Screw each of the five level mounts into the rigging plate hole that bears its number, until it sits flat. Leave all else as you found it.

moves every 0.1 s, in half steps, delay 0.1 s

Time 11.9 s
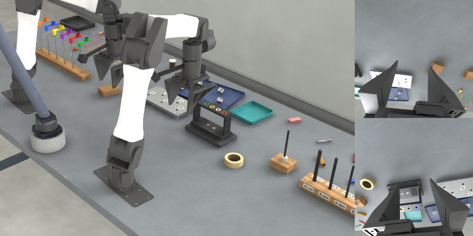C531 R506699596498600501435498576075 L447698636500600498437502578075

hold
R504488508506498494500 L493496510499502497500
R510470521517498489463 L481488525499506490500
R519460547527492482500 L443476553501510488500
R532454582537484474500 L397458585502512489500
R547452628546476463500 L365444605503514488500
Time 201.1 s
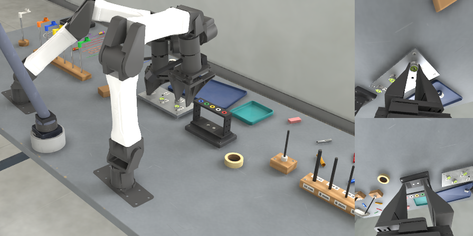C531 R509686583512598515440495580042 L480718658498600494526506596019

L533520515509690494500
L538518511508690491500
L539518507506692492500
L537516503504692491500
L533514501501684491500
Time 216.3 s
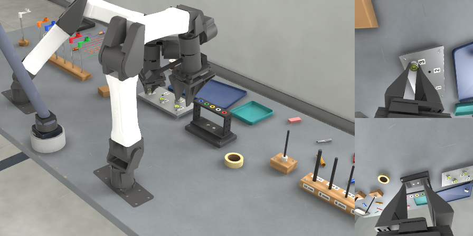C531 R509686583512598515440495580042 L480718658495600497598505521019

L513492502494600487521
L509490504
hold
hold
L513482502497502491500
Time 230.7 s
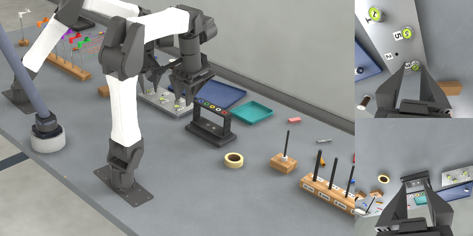C531 R509686583512598516440495580042 L481718658495600497408494462040

hold
hold
hold
L514478493499494490474
hold
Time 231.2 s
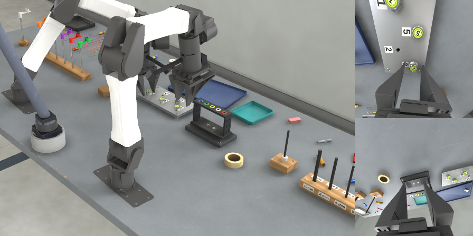C531 R509686583512598516440495580042 L480719657494600496419493441040

hold
L513478492499498490500
L509480494498504492500
L492494502497540498493
L473508511492580504500
L467512517490622508500
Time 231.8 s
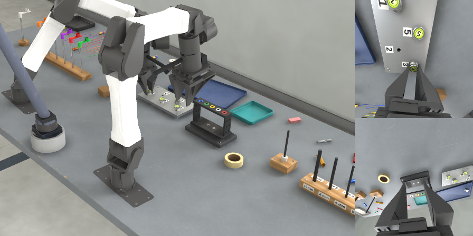C531 R509685583512598516440495580042 L480719657494600497419493442019

L466512515490652508500
L466512511490668508500
L467512507490678508500
L476514508491682506500
L482516512493684503500
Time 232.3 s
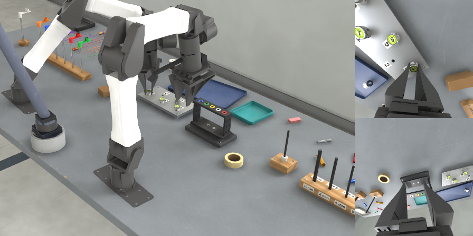C531 R509685583512598516440495580042 L480719658495600497401495511019

L484516516494684501500
L487516516496684499500
L491518511493684500500
L496516507489684498500
L505506503492684494500
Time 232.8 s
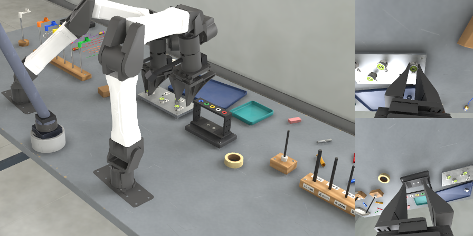C531 R509685583512598516440495580042 L480718658497600498455501589019

L515494503494686491500
L526492501496686488500
L536492497498686484500
L539492495498686482500
L543492490496686481500
